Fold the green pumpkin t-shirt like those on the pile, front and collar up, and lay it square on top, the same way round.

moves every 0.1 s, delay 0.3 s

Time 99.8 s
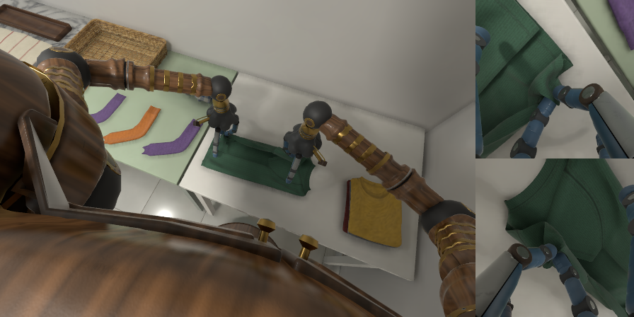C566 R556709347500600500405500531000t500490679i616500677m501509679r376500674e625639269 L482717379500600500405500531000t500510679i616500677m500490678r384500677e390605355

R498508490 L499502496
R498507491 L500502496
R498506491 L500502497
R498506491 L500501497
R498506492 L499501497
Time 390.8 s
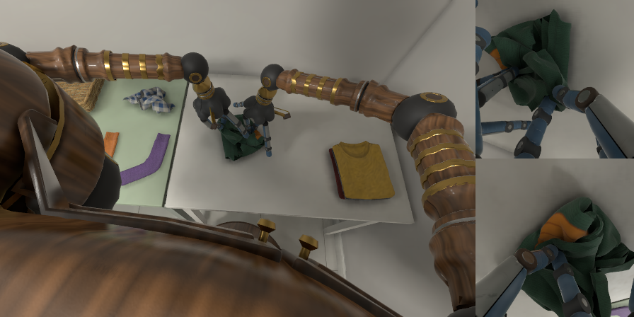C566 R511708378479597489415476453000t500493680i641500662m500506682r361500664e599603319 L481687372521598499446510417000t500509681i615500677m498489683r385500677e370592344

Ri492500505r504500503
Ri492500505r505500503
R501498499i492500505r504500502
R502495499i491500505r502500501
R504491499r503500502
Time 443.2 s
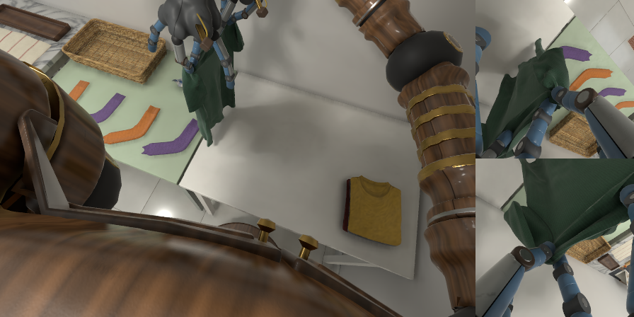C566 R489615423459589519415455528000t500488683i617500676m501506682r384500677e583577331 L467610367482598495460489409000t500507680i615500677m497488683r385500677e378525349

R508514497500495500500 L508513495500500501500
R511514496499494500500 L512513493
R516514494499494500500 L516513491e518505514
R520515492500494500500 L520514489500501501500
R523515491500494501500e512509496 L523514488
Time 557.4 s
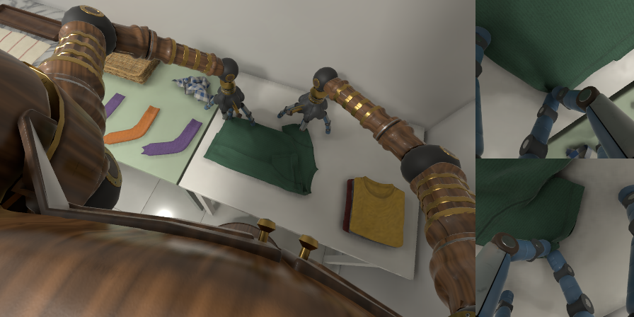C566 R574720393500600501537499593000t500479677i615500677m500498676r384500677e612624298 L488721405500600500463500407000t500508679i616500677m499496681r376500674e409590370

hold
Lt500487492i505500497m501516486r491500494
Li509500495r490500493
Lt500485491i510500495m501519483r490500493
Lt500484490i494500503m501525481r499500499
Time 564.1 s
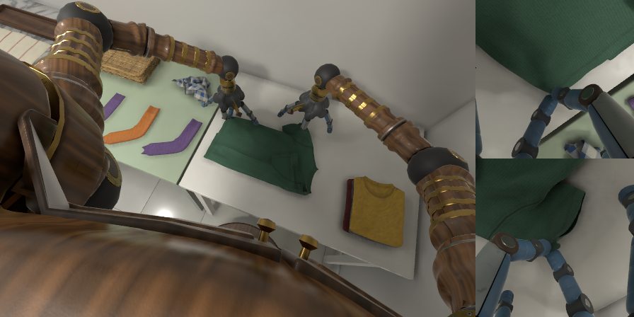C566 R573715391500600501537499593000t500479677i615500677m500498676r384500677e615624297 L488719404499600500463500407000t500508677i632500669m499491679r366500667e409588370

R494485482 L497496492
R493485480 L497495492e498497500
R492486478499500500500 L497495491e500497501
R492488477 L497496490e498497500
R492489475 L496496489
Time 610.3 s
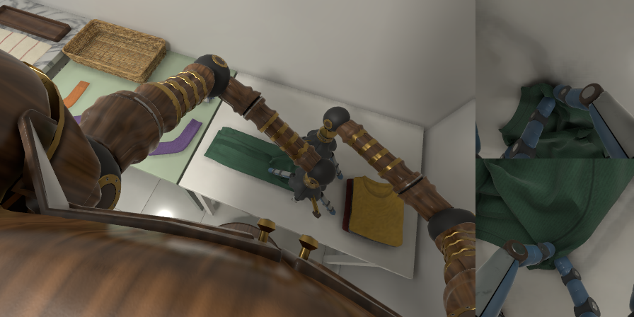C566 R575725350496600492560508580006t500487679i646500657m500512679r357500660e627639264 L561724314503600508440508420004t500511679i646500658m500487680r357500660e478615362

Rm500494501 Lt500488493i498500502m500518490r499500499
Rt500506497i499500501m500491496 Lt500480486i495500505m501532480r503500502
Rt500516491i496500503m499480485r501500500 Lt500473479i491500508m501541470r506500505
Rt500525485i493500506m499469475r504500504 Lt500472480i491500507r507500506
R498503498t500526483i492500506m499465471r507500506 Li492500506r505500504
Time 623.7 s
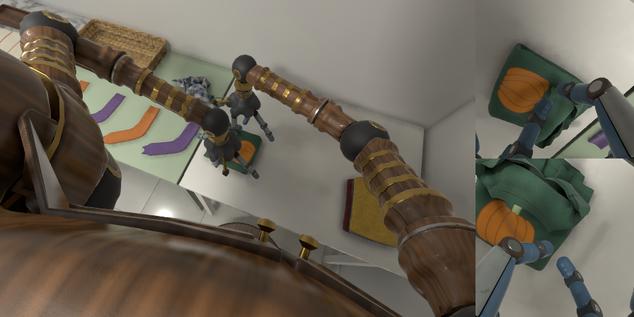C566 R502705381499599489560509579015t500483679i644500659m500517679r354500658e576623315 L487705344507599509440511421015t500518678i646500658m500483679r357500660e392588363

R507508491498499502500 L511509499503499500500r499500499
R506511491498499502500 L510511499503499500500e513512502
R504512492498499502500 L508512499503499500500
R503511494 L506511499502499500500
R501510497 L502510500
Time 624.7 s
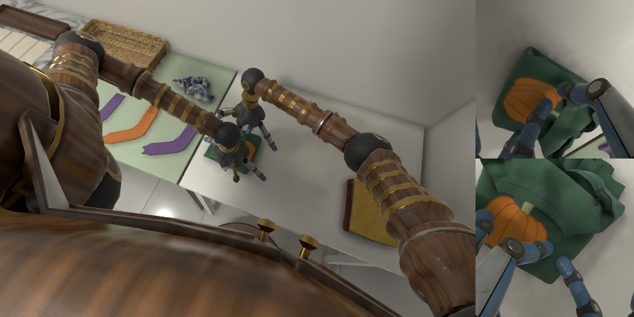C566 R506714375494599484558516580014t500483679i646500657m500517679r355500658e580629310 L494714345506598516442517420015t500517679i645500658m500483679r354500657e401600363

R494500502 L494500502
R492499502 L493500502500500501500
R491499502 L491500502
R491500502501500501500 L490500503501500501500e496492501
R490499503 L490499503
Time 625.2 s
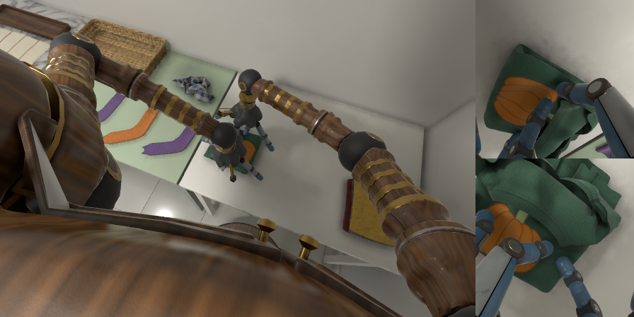C566 R503717376494598484558517580014t500483679i646500657m500517679r355500658e576629311 L491717347506598517442517420015t500517679i645500658m500483679r354500657e398600362

R490499502501500501500 L491499502
R491499502501500501500 L491499503500500501500
R491499502 L491499503
R491499503501500501500 L491499503501500501500
R492499503501500502500e491495506 L491499502501500501500
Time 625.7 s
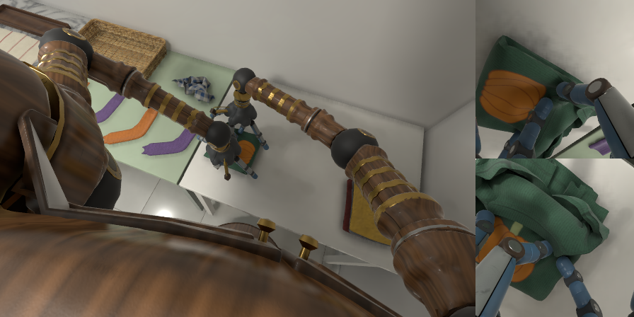C566 R497717378492598484558517580014t500483679i646500657m500517679r355500658e572628312 L485717349505598517442517421015t500517679i645500658m500483679r354500657e395597362

R495499501
L499499500500500501500
R501499498500500500500r499500499 L500500499
hold
hold
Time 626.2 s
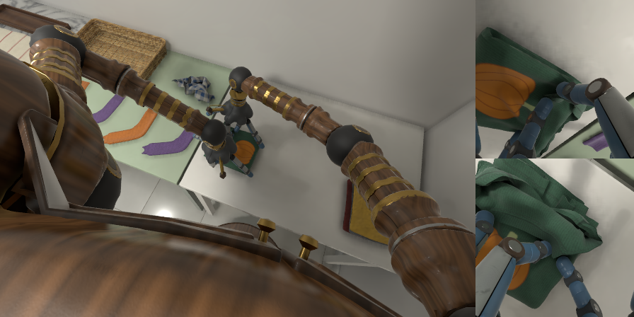C566 R493717380491598485557518580014t500483679i646500657m500517679r355500658e568626314 L481717350504598518441516421015t500517679i645500658m500483679r354500657e393595361

hold
R500499499
L500499499
hold
hold
hold
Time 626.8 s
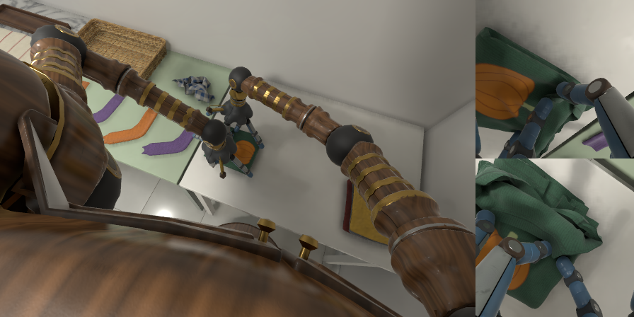C566 R493717380491598485557518580014t500483679i646500657m500517679r355500659e568626314 L481717350503598518441516421015t500517679i645500658m500483679r354500657e393595361

R497498500 L497499500
R494498501501500501500 L494499501
R492499502 L493500502
R492499501 L493500502
R492498502 L493499502
R493499502500500501500 L493499501500500501500
R493499501 L493499501
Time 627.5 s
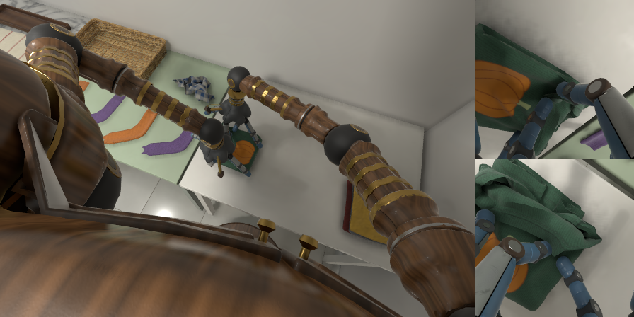C566 R491717381490598486557518580014t500483679i646500657m500517679r355500659e566626315 L479717351503598518441516421015t500517679i645500658m500483679r354500657e391594360

R493499501501500501500 L492499502e498492501
R493499502 L492499502e497493500
R493499502 L492499502501500501500e496495499
R492499501 L493499502
R492499502501500501500 L493499502
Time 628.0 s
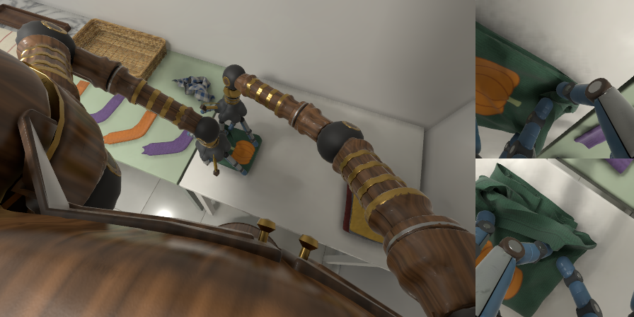C566 R486717383489598486557518580014t500483679i646500657m500517679r355500659e562625316 L475717353502598518441516421015t500517679i645500658m500483679r354500657e388591360

R493498502 L493500502e493499496
R493498502 L493499502500499501500e490504492
R493499501 L492499502e488505490
R493499501500500501500 L493499501e490504491
R496499500 L496500500e495503495
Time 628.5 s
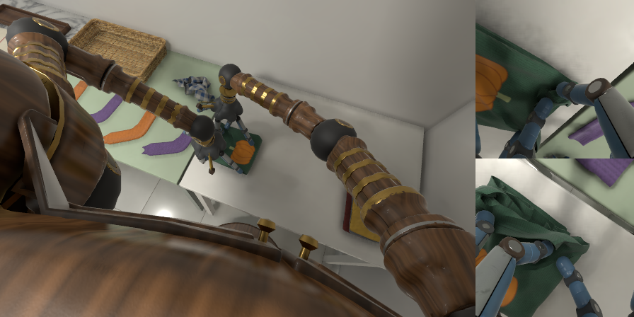C566 R482717385488598486557518580014t500483679i646500657m500517679r355500659e557623317 L470717355501598518441516421015t500517679i645500658m500483679r354500657e385589358

Le499501499
hold
hold
hold
hold
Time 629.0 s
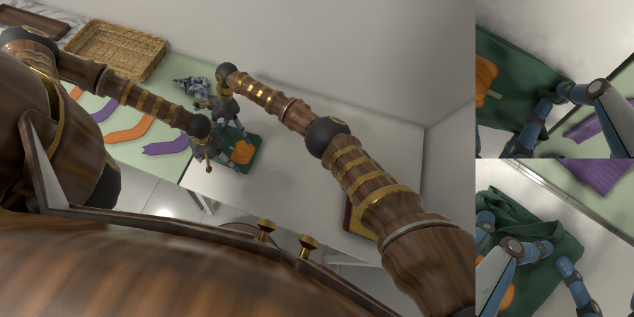C566 R479717386487598486557519580014t500483679i646500657m500517679r355500659e554622317 L468717356500598518441515420015t500517679i645500658m500483679r354500657e381591355

hold
R498500500501500500500 L497499501501501501500
R495500501 L494499503
R493500501 L493500503501500501500
R493500501501500501500 L492500502
R493500502 L492500501
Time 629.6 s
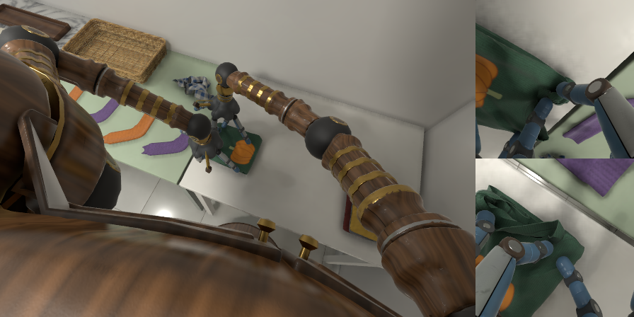C566 R479717386487598487557518580014t500483679i646500657m500517679r355500659e553622317 L467717356500598519441515421015t500517679i645500658m500483679r354500657e381591355

R493500502 L493500501500500501500
R492499501500500501500 L493500502e495499496
R493499501 L493499502e491503491
R493498502 L493499502501500501500e490505490
R492499502 L493500502e491505491
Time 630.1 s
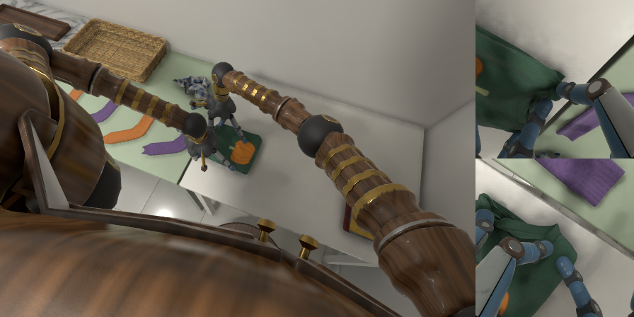C566 R475718388486598487556518581014t500483679i646500657m500517679r355500659e548621318 L463717358499598519441515421015t500517679i645500658m500483679r354500657e379589353

R493499502501500501500 L492500502e492501493
R493499500 L492500502e495498496
R494499501 L493499502
R493499501 L493499502500500501500
R493498501501500501500 L493499502e495500495
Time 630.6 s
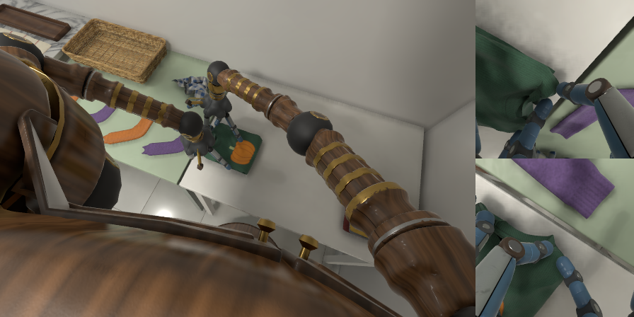C566 R471718389486598487556519580014t500483679i646500657m500517679r355500659e541618318 L459718360498598520441515421015t500517679i645500658m500483679r354500657e374591349

R493498501 L493499501e492503491
L496499500e495503494
hold
hold
hold
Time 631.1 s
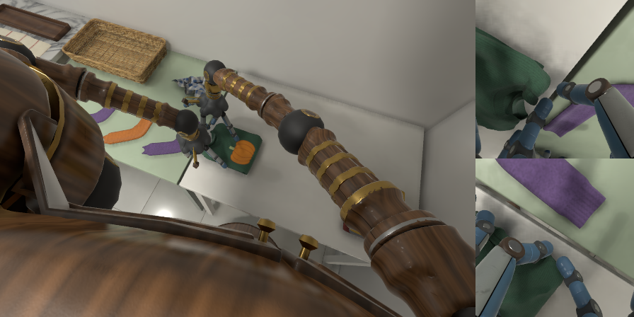C566 R466718391484598488556519580014t500483679i646500657m500517679r355500659e535616318 L454718361497598520440514421015t500517679i645500658m500483679r354500657e371590346

hold
hold
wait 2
R502490498 L500492497
R502483499500501499500 L500486496500499499500
R503481499 L501483496500498499500
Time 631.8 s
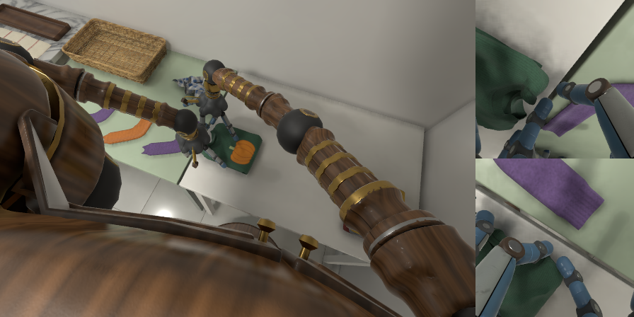C566 R466718391484598488556519581014t500483679i646500657m500517679r355500659e535616318 L454717362497598520440514421015t500517679i645500658m500483679r354500657e370590345

R504483498500501499500 L502484495499497499500
R508485498500501498500 L505485494499496498500
R512485497t500499500m500501500e511494506 L509486493499495498500t500501500m500499500
R517486494500500498500 L515487490499494498500
R522487493500501498500t500498500m500502500 L520488488499493498500t500502500m500498500
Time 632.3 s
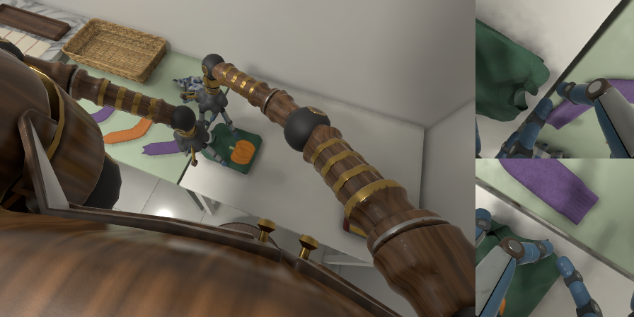C566 R467711392485598488557518580014t500483679i646500657m500517679r355500659e540615320 L454711360498598519443514419015t500517679i645500658m500483679r354500657e368587344

R524490492499502498500 L522491488499492498500e508511505
R524493492t500498500m500502500 L522493487499492498500t500502500m500498500
R523496492499501498500 L522496487499492497500t500501500
R524498492499502498500t500498500m500502500 L522499487499492497500t500502500m500498500
R525499491499502498500m500502500 L523500487499492498500
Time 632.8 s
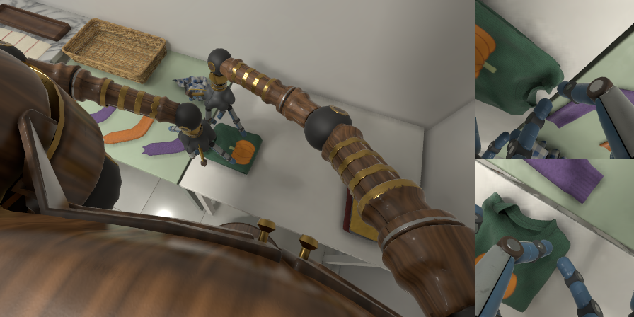C566 R476705390489599489560515579017t500481679i646500657m500518679r355500659e554617321 L462705355500599517454515412018t500519679i645500658m500481679r354500657e369590344

R526500491499502498500t500498500m500503500 L524499487499491498500t500502500m500498500
R527499491499503498500m500502500e520503496 L525499486499491498500
R527499491t500498500m500502500e521503496 L524500486499491498500t500502500m500498500
R525499491499502499500e519504495 L523500487500492498500
R523499491499502499500t500498500m500502500e516504494 L522500488500493498500t500502500m500497500
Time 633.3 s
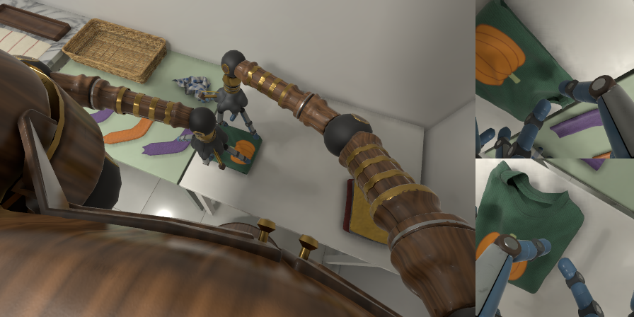C566 R489704386492599489563514577023t500479679i646500657m500521679r355500659e567621318 L474704349502599515470515406023t500522679i645500658m500479679r354500657e375602344

R522500491499502499500t500498500m500502500e514504494 L521500489500494498500
R521501491499502499500t500498500m500503500e513504495 L520501490500494498500t500502500m500497500
R520502492t500498500 L520502491500494498500
R519503492500501499500 L519503491500495499500
R519504492 L518504491500496499500e517514502
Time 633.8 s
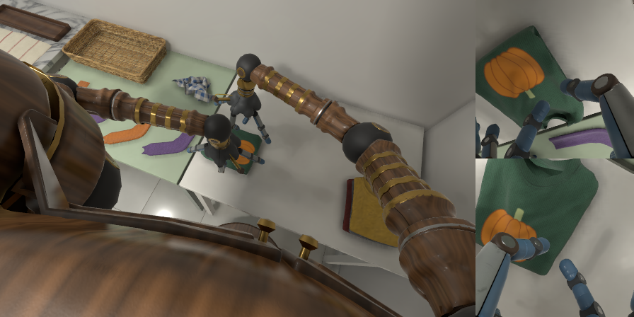C566 R502704382493599488566514574028t500476679i646500657m500524679r355500659e579624314 L486705343503599514484514402028t500524679i645500658m500476679r354500657e383615344

R518505492499501499500 L518505491500496499500
R517506493 L517506492500496499500
R517506493 L516507492500496499500
R516507492500500499500 L515507493500496499500
R514507493500501499500 L515507493500497499500
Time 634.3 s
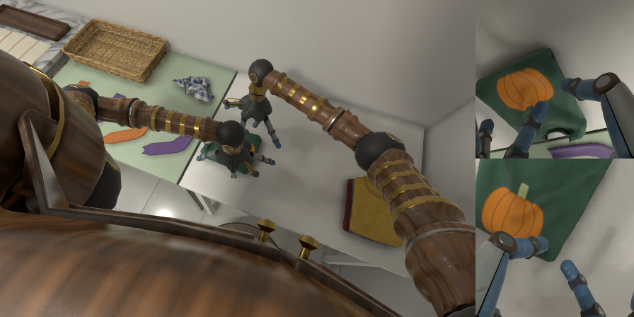C566 R512706378494599488568513572032t500474679i646500657m500526679r355500659e587628309 L496707339504599514494514401032t500526679i645500658m500474679r354500657e392624344

R509504495 L509504495
Re501497502
hold
hold
hold
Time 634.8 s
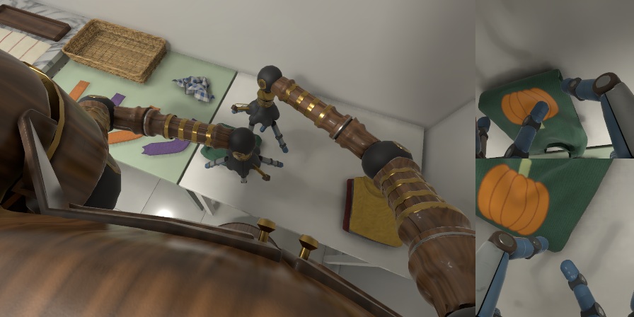C566 R520710375495599487569513571032t500474679i646500657m500526679r355500659e591631305 L503710336505599513500513401032t500526679i645500658m500474679r354500657e398631342

hold
R501499499
R501499500
hold
hold
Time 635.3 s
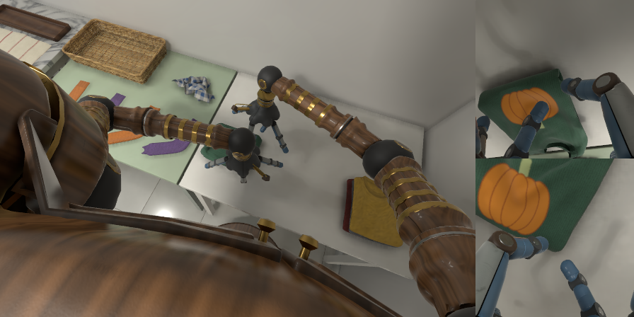C566 R520710375495599487569513571032t500474679i646500657m500526679r355500659e592630305 L503710336505599513500513401032t500526679i645500658m500474679r354500657e398631342

hold
R500506498 L501505499
R499512498 L501510499500499500500
R499514499 L501512499
R499512499 L501512499
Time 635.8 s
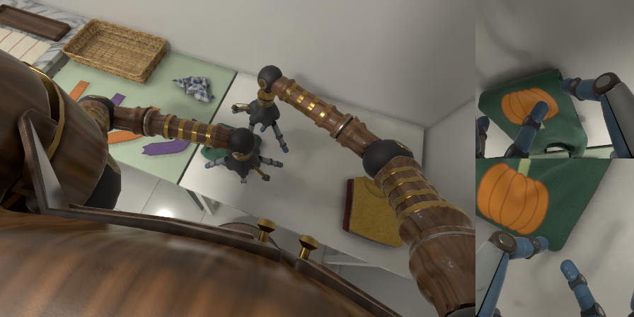C566 R520710375495599487569513571032t500474679i646500657m500526679r355500659e592630306 L503711336505599513500513401032t500526679i645500658m500474679r354500657e398631342

R500510498 L500511499
R500509498 L500510499
R500509498 L500508499
R500508498 L500508500e501499502
R501507499 L501508500
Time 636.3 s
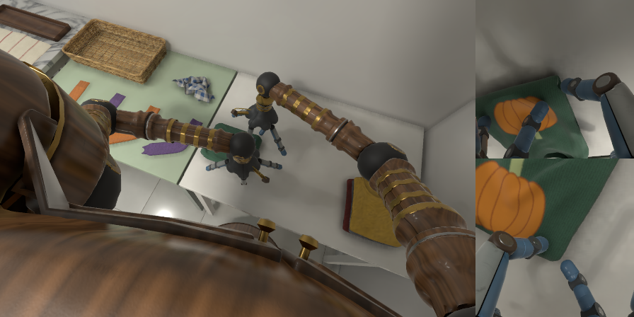C566 R519717375495599487569513571032t500474679i646500657m500526679r355500659e589632305 L504717336505599513501513401032t500526679i645500658m500474679r354500657e399633340

R501507499 L501507499
R500506499 L500506498
R500505499 L500505499
hold
hold
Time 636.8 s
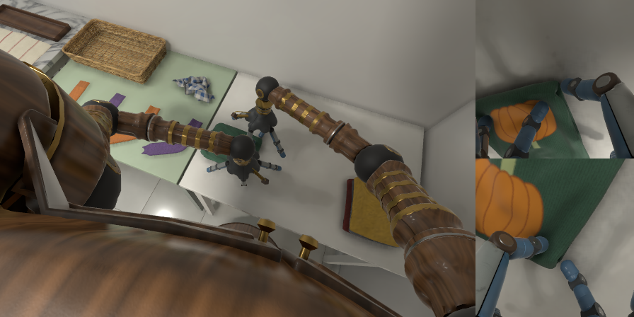C566 R519722375495599487569513571032t500474679i646500657m500526679r355500659e588633304 L504722336505599513501513401032t500526679i645500658m500474679r354500657e399634340

hold
R501500498 L501500499m499500500
R501501498 L501501499
R500502498
R500502498 L500501498
hold
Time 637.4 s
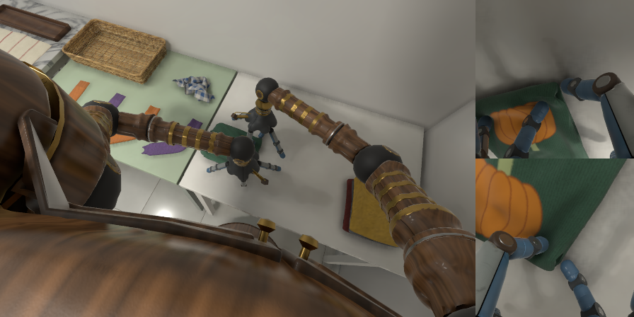C566 R519723375495599487569513571032t500474679i646500657m500526679r355500659e587634304 L504723336505599513501513401031t500526679i645500658m500474679r354500657e399634340

R501502499
L501501499
R501502498t500499500
R500502498t500504500m500495500 L500501500t500495500m500504500
R500502497 L500500500
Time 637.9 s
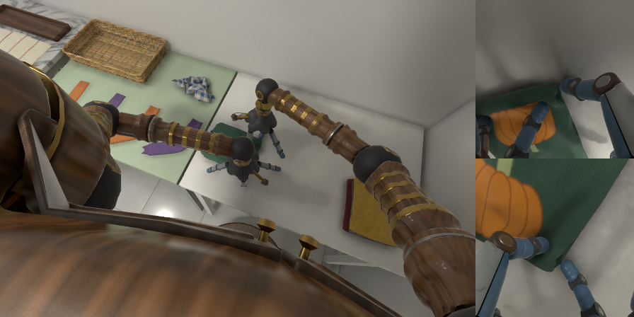C566 R519724375495599487569513571031t500475679i646500657m500526679r355500659e587634304 L504724336505599514501514401031t500526679i645500658m500474679r354500657e399635340

Rm500495500 L500500501t500495500m500504500
R500502498t500497500m500495500 Lt500495500m500505500
R500502498m500495500 L501500500499500500500t500495500m500505500
R500502497m500495500 L501500500t500495500m500505500
R499502497m500494499 L500501501t500495500m500505500
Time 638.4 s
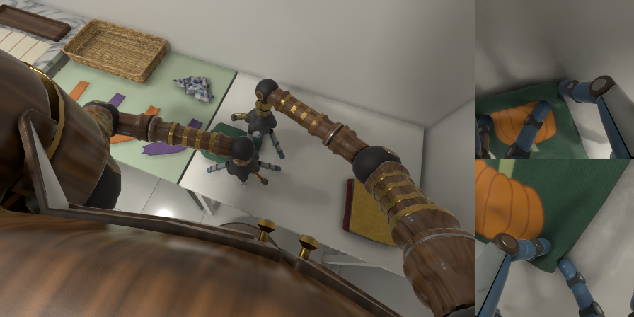C566 R519724375494599487569513571025t500478678i646500657m500522679r355500659e587634304 L504724337505599514501514401024t500521679i645500658m500477679r354500657e399634340

R499502496m500494500 Lt500495500m500505500
R499502496t500497502m500494500 L500502500t500494500m500503500
R499502496m500495500 L500502500t500494499m500500499
Rm500494499 L500501500t500493499
Rm500493501 Lt500493500
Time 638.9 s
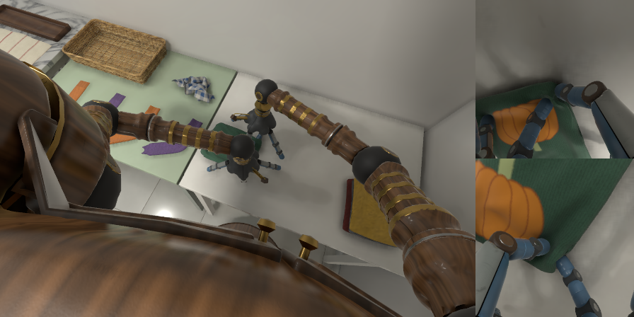C566 R518724374495599487569513571017t500477677i646500657m500514679r355500659e587635303 L504724338505599513501513401011t500513679i645500658m500483679r354500657e399634340

R500503498m500493501 L500502499t500494500
Rm500492500 Lt500493498m500507497r501500501
Rt500507497i497500503m500485490r501500500 L500502500t500486490i497500502m500521489r506500505
Rt500516492i493500506m500473480r504500503 Lt500478483i493500506m500532479r507500506
R500502498t500521488i492500506m500466472r507500506 Lt500477481i491500507m500534476r508500506
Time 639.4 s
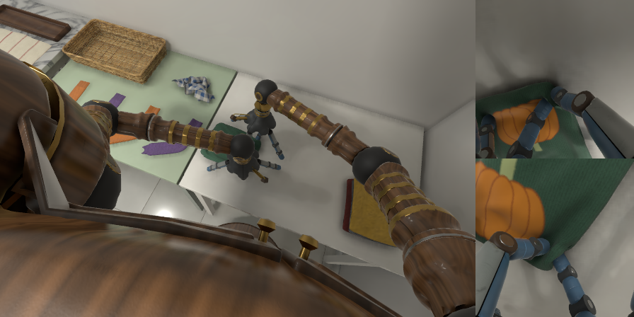C566 R518724374495599487569513571010t500477678i646500657m500507681r355500659e587635303 L504724338505599513501513401003t500505680i645500658m500482679r354500657e399634340

R501502498i492500506m499468474r506500505 Lt500476482i493500505m500533477r508500506
Ri492500506r505500504 Li495500504r508500506
Ri492500505r505500503 Li498500501m500532478r508500505
R501503499i492500505r504500503 Lr508500505
Ri492500505r503500502 Li499500500r508500505
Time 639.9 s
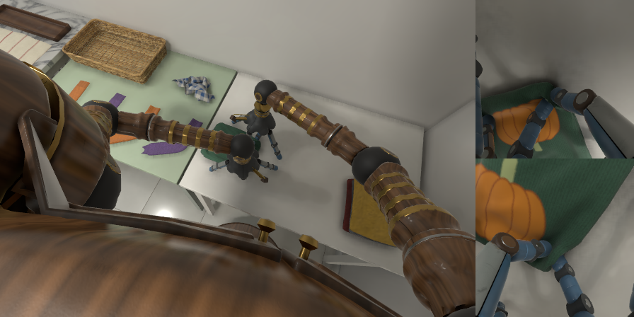C566 R518724374494599487569513571001t500481676i638500664m500501678r364500666e587635303 L504724338505599513501513401000t500505679i632500669m500485677r363500665e399634340

Ri492500505r505500503 Li495500503r508500505
Ri491500505r502500501 Li493500504r509500505
Ri491500504r502500501
Ri493500504r503500502 Li496500502
Rr504500502 Li497500501r503500501
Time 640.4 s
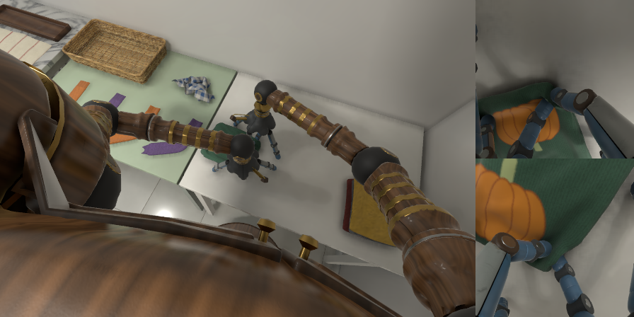C566 R518725374494599487569513571001t500481676i626500672m500501678r371500671e587635304 L504724338505599513501513401000t500505679i628500671m500485677r376500673e399634340

Li497500501
R501501498 L501500499i497500501r502500501
R501498497i499500500r503500501 L501498500i496500502
R501495496501500499500r504500502 L500496500i496500502
R501494497r504500502 L500494500
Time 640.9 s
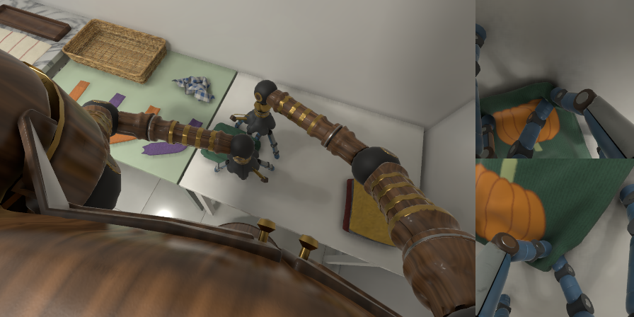C566 R518725374494599487569513571001t500481676i617500677m500501678r377500674e586635304 L504724338505599513501513401000t500505679i620500675m500485677r383500677e399634340

R501493497500499499500r504500502 L501493500
R502492498m500468475 L502493499
R503492498499500500500 L504493499501501500500
R505492498499500501500r502500500 L506492499
R507493498 L507493499501501500500
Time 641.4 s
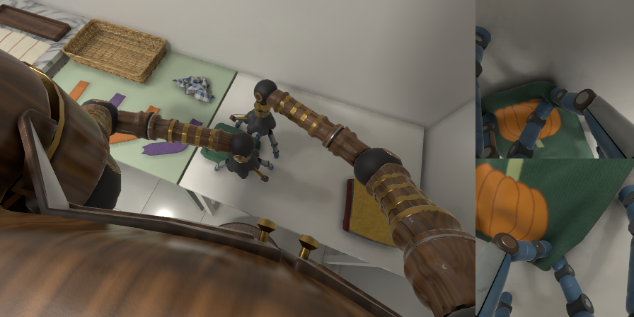C566 R518722373495599488569512572001t500481676i616500677m500501678r381500676e588635303 L504722338505599513501513401000t500505679i616500677m500485677r384500677e399634340

R508494498500499500500r501500500 L508494498
R508495498 L508495498500501500500
R508495498499499500500 L508496498500501500500
R508496498499498500500 L508497498
R508497499 L509497498
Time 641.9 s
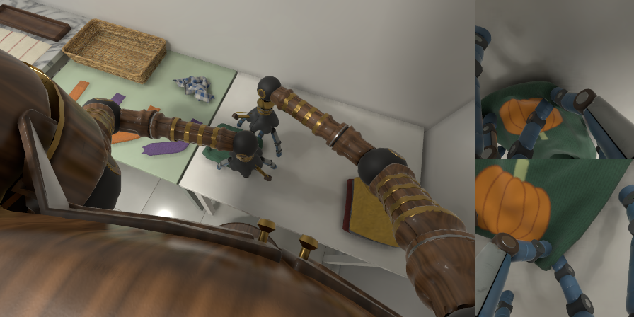C566 R520719372495599487568513572001t500481676i616500677m500501678r384500677e590634302 L506719338505599514500514401000t500505679i616500677m500485677r384500677e401634342

R509497499500499500500 L510497499
R509497499500499500500 L511498499
R509498498500498500500e507496500 L511499498
R510499499500498500500 L511499498501499500500
R509499499 L509498499
